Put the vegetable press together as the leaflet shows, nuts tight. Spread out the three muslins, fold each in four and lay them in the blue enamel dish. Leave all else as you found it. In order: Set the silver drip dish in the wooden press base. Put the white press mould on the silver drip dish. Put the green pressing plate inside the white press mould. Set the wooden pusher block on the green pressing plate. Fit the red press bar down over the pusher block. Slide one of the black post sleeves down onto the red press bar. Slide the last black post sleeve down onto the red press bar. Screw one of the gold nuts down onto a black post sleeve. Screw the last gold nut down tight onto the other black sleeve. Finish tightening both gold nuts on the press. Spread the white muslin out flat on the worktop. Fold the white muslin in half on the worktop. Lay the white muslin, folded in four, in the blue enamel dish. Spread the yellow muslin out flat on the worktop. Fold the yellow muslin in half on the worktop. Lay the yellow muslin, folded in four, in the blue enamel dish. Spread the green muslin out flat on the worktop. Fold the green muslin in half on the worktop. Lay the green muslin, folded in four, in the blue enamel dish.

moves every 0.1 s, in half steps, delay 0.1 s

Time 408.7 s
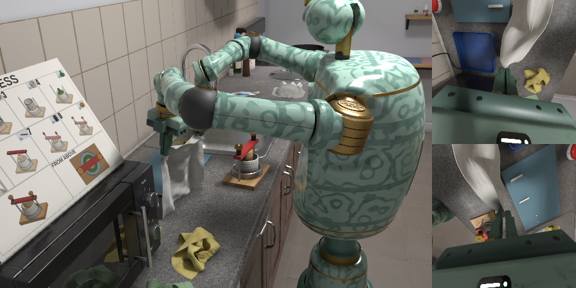C523 R481627571485598509414483549008e530565626 L458626531486599508586517451002e490567458

hold
hold
hold
hold
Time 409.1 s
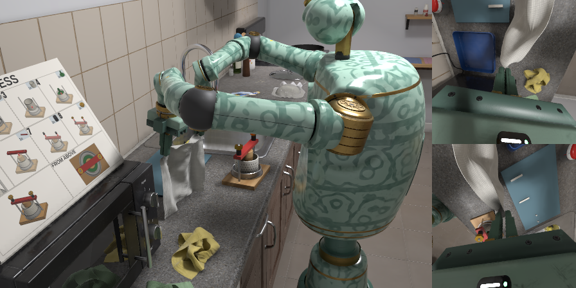C523 R481627571485598509414483549008e530565626 L458626531486599508586517451002e490567458

hold
hold
hold
hold
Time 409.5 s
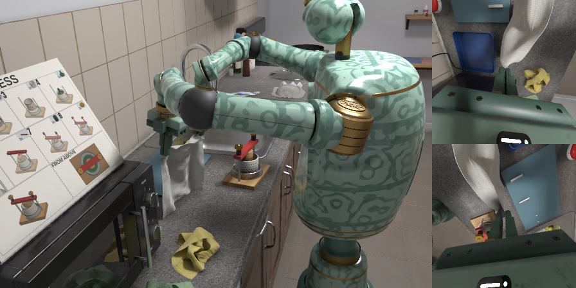C523 R481627571485598509414483549008e530565626 L458626531486599508586517451002e490567458

hold
hold
hold
hold
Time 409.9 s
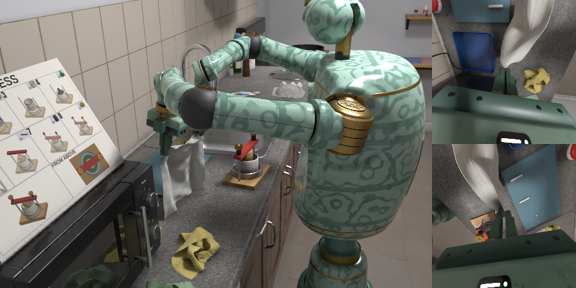C523 R481627571485598509414483549008e530565626 L458626531486599508586517451002e490567458

hold
hold
hold
hold
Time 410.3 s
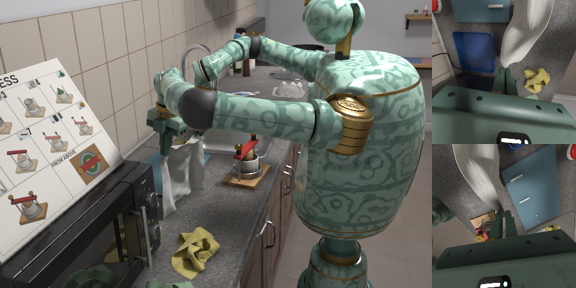C523 R481627571485598509414483549008e530565626 L458626531486599508586517451002e490567458

hold
hold
hold
hold
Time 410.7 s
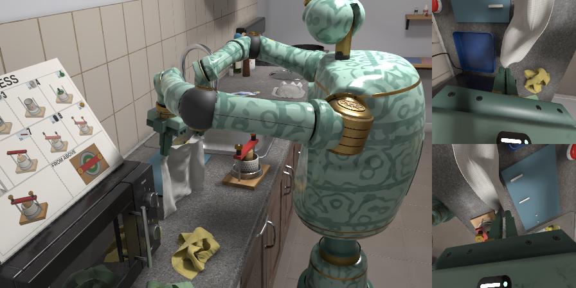C523 R481627571485598509414483549008e530565626 L458626531486599508586517451002e490567458

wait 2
R497498505 L496498501501500502500
R492496508501500502500 L488496503
R487494514501500504500 L481494507501500504500
R482492517503500503500 L477492508503500505500e499498511
R480492520503500503500 L475492507503498505500e500496508
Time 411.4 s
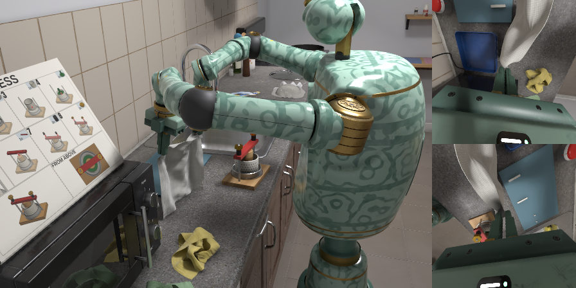C523 R479626573484598510415481549008e531565627 L455625532484598509585518451002e490567460

R480492518503500505500 L473492507503498505500
R480492520502500506500 L473494509503500505500
R480492520502500506500 L475492509502500506500
R485494514 L481494505
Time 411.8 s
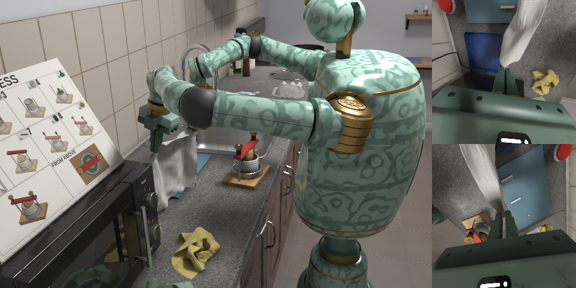C523 R474624577480597511415477548008e531565628 L449624533481597511585522452002e490568462

R490494509 L485496504501500504500
R495496505 L492498502
hold
hold
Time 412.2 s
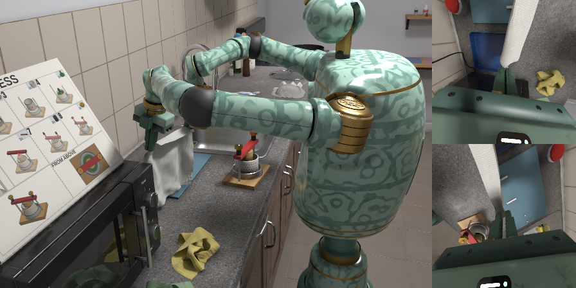C523 R472624579479597512416476548008e531565628 L446624534479597511584524452002e490568463

hold
hold
hold
hold
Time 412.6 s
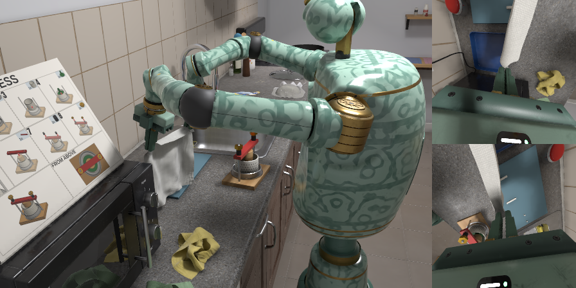C523 R472624579479597512416476548008e531565628 L446623534478597511584524452002e490568463

hold
hold
hold
hold
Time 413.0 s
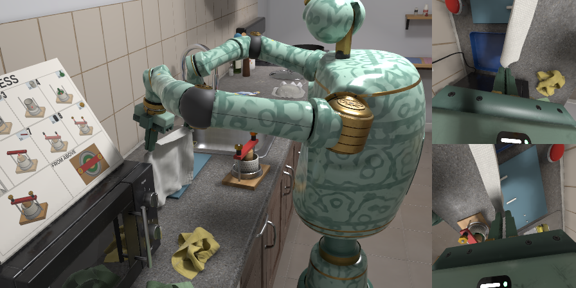C523 R472624579479597512416476548008e531565628 L446623534479597511584524452002e490568463

hold
hold
hold
R509504494501500502500 L509502496
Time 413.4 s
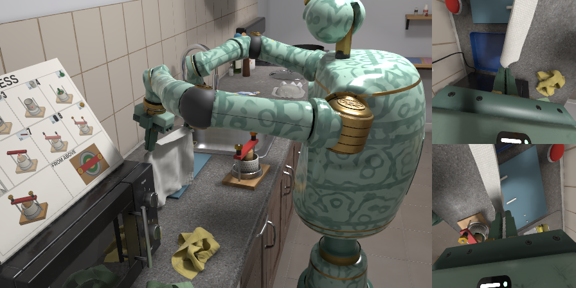C523 R472624579479597512416476548008e531565628 L446623534479597511584524452002e490568463

R518508489 L518508491502500499500
R531514484502500501500 L529516484502500501500
R538520478502500501500 L536522478502500501500
R540524477503498503500 L539524475502500501500
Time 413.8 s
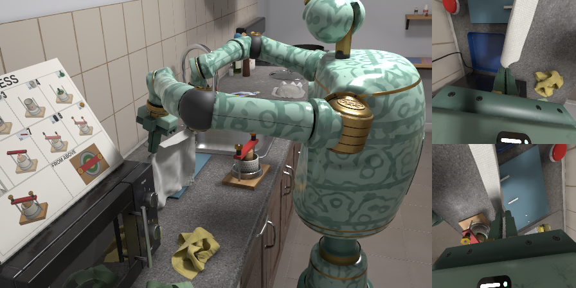C523 R475625577478597512416475548008e532565628 L450625533478597512584525452002e490568459

R540526477e498510501 L540524477502500501500
R538526478501500502500e496516499 L538526478
R536526478e496512499 L538528480501500502500
R538528480 L538528478
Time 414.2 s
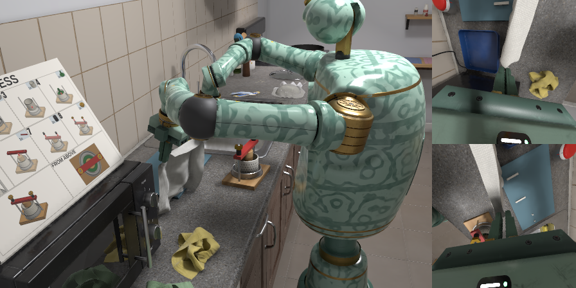C523 R483631573476596514416472547008e531567629 L458631528477596514584527453002e490570451

R538530480 L536528478
R538532480 L536532480
R534530481 L534532481
R534532481 L534534481
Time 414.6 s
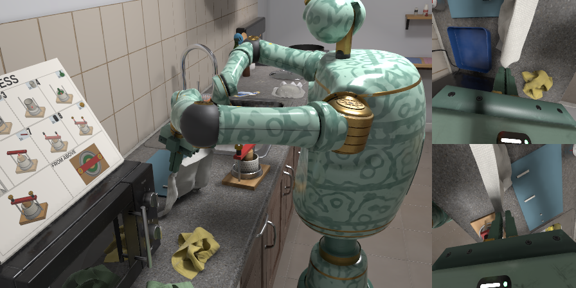C523 R492638568476596514416472547008e530570627 L466638523476596514584528453002e491573444

R534532481 L534534481
R534534481 L534534481
R534534481 L534534479
R534534481 L532534481
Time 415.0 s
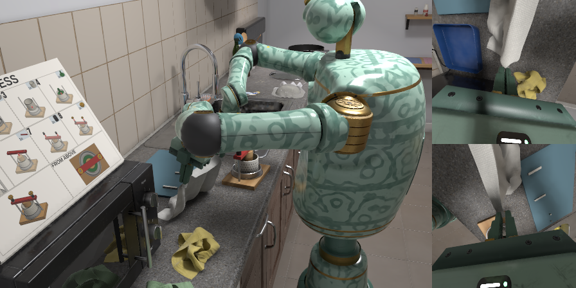C523 R498645564476596514416472547008e528572625 L473645519476596514584528453002e492576441

R534534481 L533534483
R532534481499500496500 L532534481499500496500
R535536483497500495500 L534536481496500493500
R534536481496500493500 L534536481496500493500
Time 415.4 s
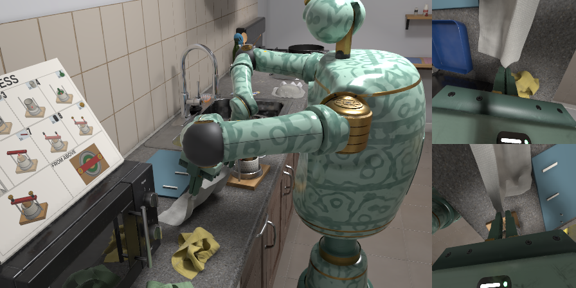C523 R505652560477596513416473547008e525576622 L480652515477596513584527453002e493580438

R534536481496500493500 L532536481496500493500
R532536481496500493500 L532536481496500493500
R532538481496500493500 L532538481496500493500
R533538483496500493500 L532540481496500493500
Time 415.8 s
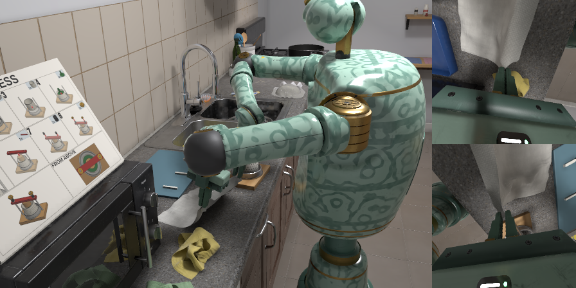C523 R512660556482598511415479548008e523582619 L486660511482598511585521452002e493584437

R531538484494500493500 L531538484496500493500
R531540484494500491500 L531538484494500491500e499514502
R531540484493500487500 L531540484493500489500e499516504
R530540482492500486500 L531540484492500486500e500518506
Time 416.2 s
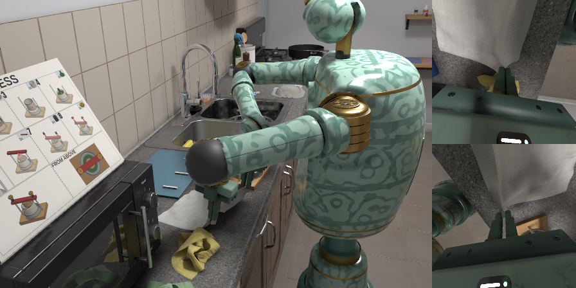C523 R519669553487599507414485549008e523590617 L493669507488599507586514451002e493588436

R528538482492500486500 L528540482492500484500
R526532487493500487500 L523532486493500487500
R518524491494500491500 L518524491496500491500
R509512496 L509512496
